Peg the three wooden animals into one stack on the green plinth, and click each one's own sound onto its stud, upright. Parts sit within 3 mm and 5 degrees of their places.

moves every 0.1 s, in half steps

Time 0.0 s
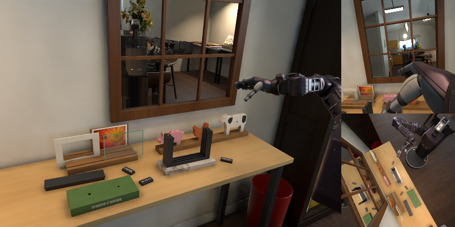C522 R576570497417556503481467592081t513490603i518589604m503590605r489590602l476588586e670565513

R500500498
R500494498
R498482496e500484500
R498466496e500466500
R498452496e502456500
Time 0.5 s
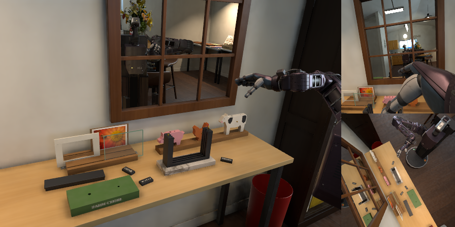C522 R576565497417556503481467592081t513490603i518589604m503590605r489590602l476588586e670561513

R500448498e502456500
R500450498e502454500
R500452498e502454500
R498456498e502456500
R498456498e502458500
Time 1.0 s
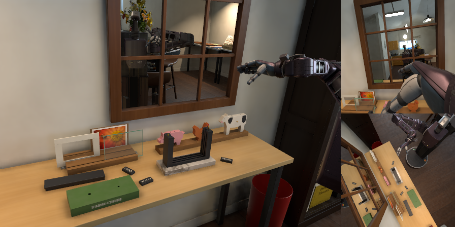C522 R576552497417556503481467592081t513490603i518589604m503590605r489590602l476588586e670549513

R498460496e502460500
R500462496e502462500
R500474496e502466502
R500486498
hold
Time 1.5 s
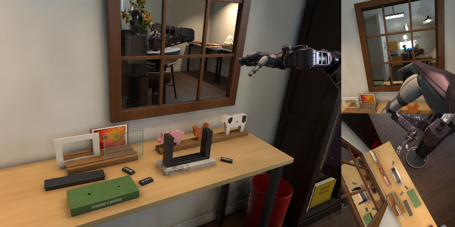C522 R576545497417556503481467592081t513490603i518589604m503590605r489590602l476588586e671540513

R498500498
hold
hold
hold
B504499501
B516495505
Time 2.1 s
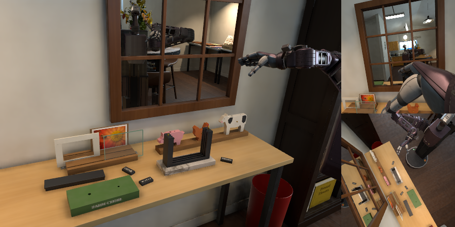C522 R576545497417556503481466592081t513490603i518589604m503590605r489590602l476588586e670541513

B531491510
B543487514
B550485516
B552485517
B548486515
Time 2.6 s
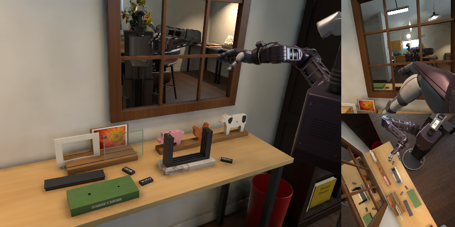C522 R559546516417556499476467591081t513490603i518589604m503590605r489590602l476588586e653541536

B540489513
B528492509
B513496504
hold
hold
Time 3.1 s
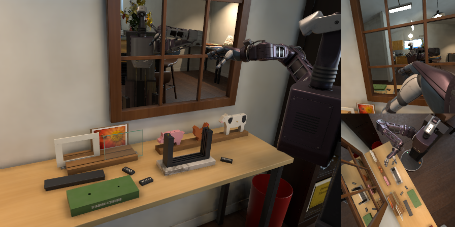C522 R550545524417556497474466590081t513490603i518589604m503590605r489590602l476588586e643540547

hold
hold
hold
hold
hold
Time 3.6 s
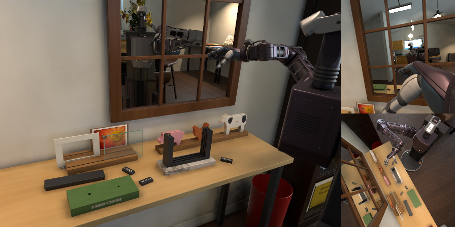C522 R550545525417556497473467590081t513490603i518589604m503590605r489590602l476588586e643541547

hold
R498500500500500498500
R496506510498500494500
R494514522496502490500e502518506
R492522536494500484500e498532508
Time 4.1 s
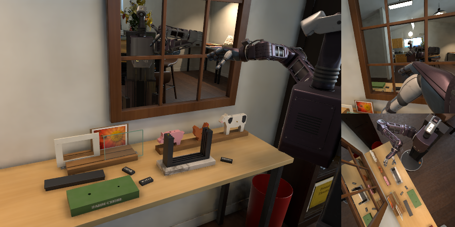C522 R549547528420560496472470591081t513490603i518589604m503590605r489590602l476588586e643542548

R490532552490500476500e504544514
R493544566486498470500e506552514
R499556576482494468500e510558512
R507566584478490468500e514564510
R515574592474486470500e520570508
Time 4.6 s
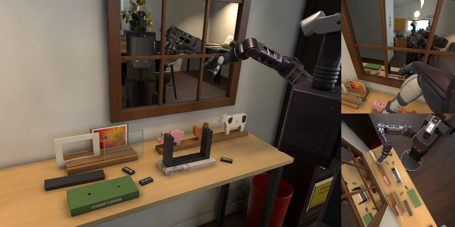C522 R549560545438576483463491593081t513490603i518589604m503590605r489590602l476588586e645556551

R527582596470482476500e524572504
R541590598470478482500e530576498
R555594602470478490500e538576494
R569596603472480500500e542568490
R583598601476484510500e548562486
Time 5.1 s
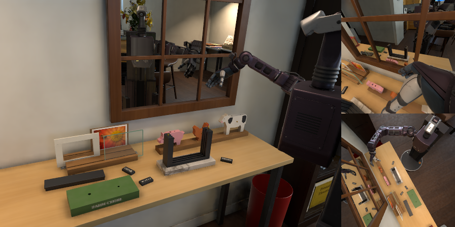C522 R564586573454573449446522581081t513490603i518589604m503590605r489590602l476588586e652574550

R597594599484490516500e550556482
R609588595490496520500e550546480
R619584587498502522500e552538478
R625576581506508520500e548532478
R623566571510512518500e542522480
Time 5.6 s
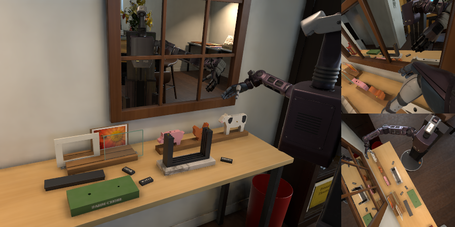C522 R593607597441561446442515580081t513490603i518589604m503590605r489590602l476588586e665586545

R619558561514514514500e538516482
R606546549516516510500
R592536537514514506500
R572526525512512504500
R548516516510508502500
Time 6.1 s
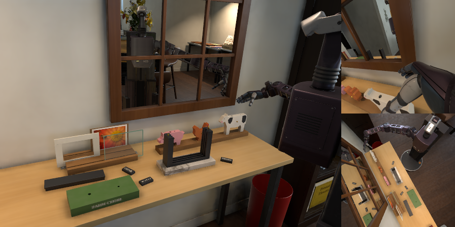C522 R617618609431561461452501588081t513490603i518589604m503590605r489590602l476588586e673589541

R526508506
hold
hold
hold
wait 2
R498496494
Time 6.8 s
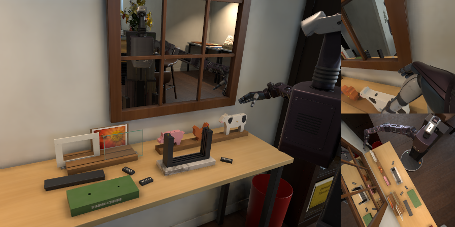C522 R619619610431561463452500588081t513490603i518589604m503590605r489590602l476588586e674589541

hold
hold
hold
R486524490500502500500t500507501i500492501m500492500r500492500l500494503
R474548484t500512501i500488501m500488500r500488500l500491504
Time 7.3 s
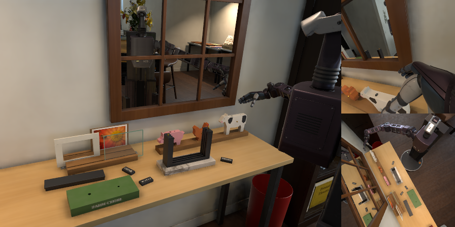C522 R618620609430561463453500588081t513491604i518587605m503588605r490588602l476587586e675590540

R468562482t500508501i500492501m500488500r500488500l500492504
R468562482t500505500i500496500m500495500r500495500l500495502
R470558482t500503500r500498500
R474550484t500515500i500492500m500498500r500499500
R478540486t500505500i500499500
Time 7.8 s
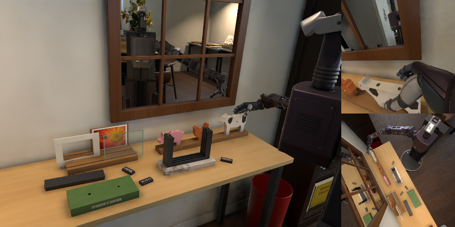C522 R610635605430561463453500588061t513504605i518576606m503577605r490577602l476578590e671599538

R484528488t501516499i500493500m500494499
R492514492t500494500i500502500m500500499l501498501
Rm500501500
hold
R498498498l500501500
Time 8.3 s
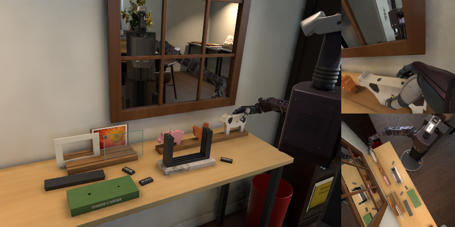C522 R608639604430561463453500588059t513504605i518575606m503576605r490577602l477576591e670601537

hold
Rt502512500i500488500m500489501
Rt503525500i501490501m499492502
Rt503525499i502486499m499487498
Rt502523498i501486498m500487497
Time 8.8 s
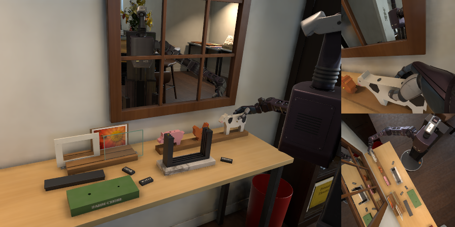C522 R608639604430561463453500588026t515525605i519562606m503564605r490577602l477578591e670601537

Rt502522496i500486498m500487497
Rt502524492i499488497m501490498
Rt502526491i499487496m501489497
Rt501526491
Rt500526490
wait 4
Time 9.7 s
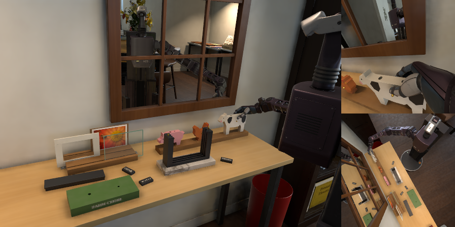C522 R608639604430561463453500588018t515529606i519560605m503560605r490577602l477578591e670601537

R498500500
hold
hold
hold
R500484498
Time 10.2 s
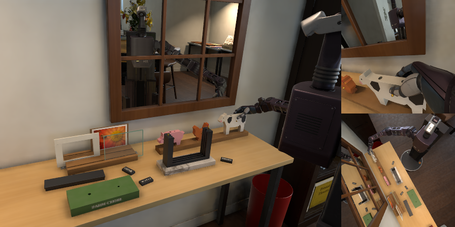C522 R608639604430561463453500588018t516529606i519560605m503560605r490577602l477578591e669601538

R500468498
R500450498e524470504
R498436498
R492420494
R484410490
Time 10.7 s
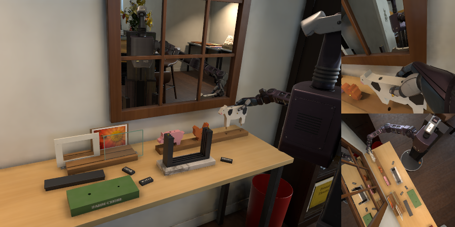C522 R607624604430562463453500588018t515529606i519560605m503560605r490577602l477578591e675593538

R474404484
R464402478
R456400476
R452402474
R450404472
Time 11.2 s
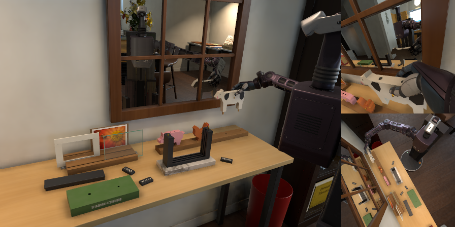C522 R597599598431562463453500588018t515529606i519560605m503560605r490577602l477578591e679583540

R450408470
R456418474
R462428476
R470444480
R478458484
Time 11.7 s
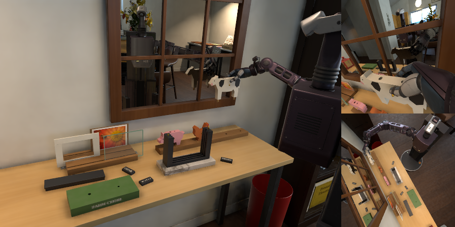C522 R587581593430562463453500588018t515529606i519560605m503560605r490577602l477578591e674579544

R488478490
hold
hold
R500498498
hold
B500500503
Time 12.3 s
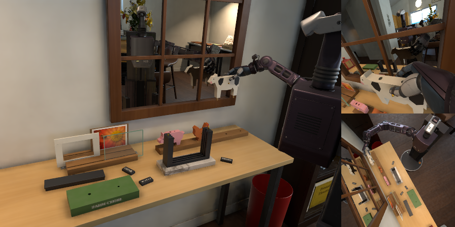C522 R586580592430561463453500588018t515529606i519560605m503560605r490577602l477578591e673578544

B499501510
B498502521
B497503533
B496504543
B495505552
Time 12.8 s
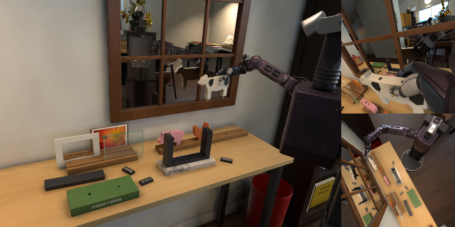C522 R568580584435561455443500582018t515529606i519560605m503560605r490577602l477578591e662578546

B494505560
B493505567
B492506572
B492506575
B493506578
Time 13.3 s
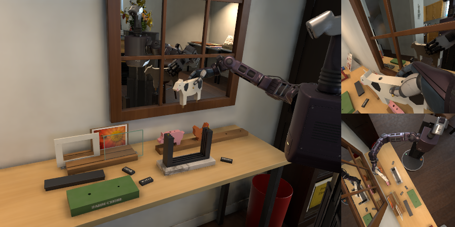C522 R530580558450561439423500564018t515529606i519560605m503560605r490577602l477578591e632578546

B493506576
B492506575
B493506572
B493506568
B494505561
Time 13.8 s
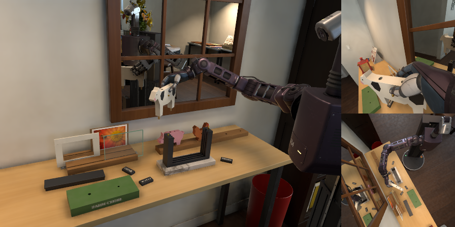C522 R501580521468562428409500541018t515529606i519560605m503560605r490577602l477578591e601578538

B495504552
B496504543
B497503533
B498502523
B499501512
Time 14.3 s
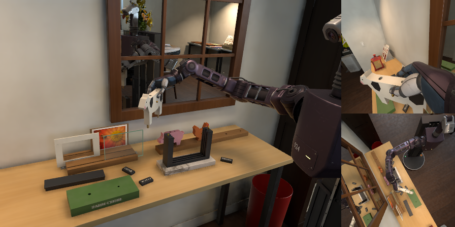C522 R491580501478561424404500528018t515529606i519560605m503560605r490577602l477578591e586578530

hold
hold
hold
hold
R500500494
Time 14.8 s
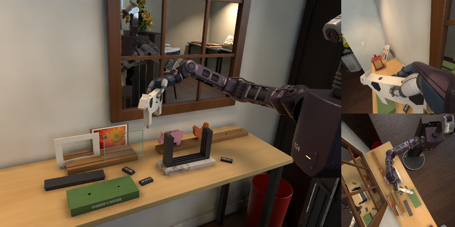C522 R491580501478561424404500528018t515529606i519560605m503560605r490577602l477578591e586578529

R488514482500506500500
R474530464500514498500
R460546448498522496500
R449556436498526496500
R445564432498528498500
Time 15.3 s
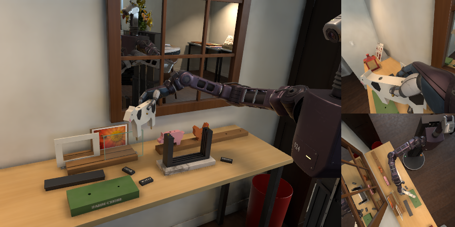C522 R481591490468562428410503543018t515529606i519560605m503560605r490577602l477578591e580583526

R445564430498528500500
R447566430498530500500
R445566428496532500500
R445568428496534502500
R447568428498534504500
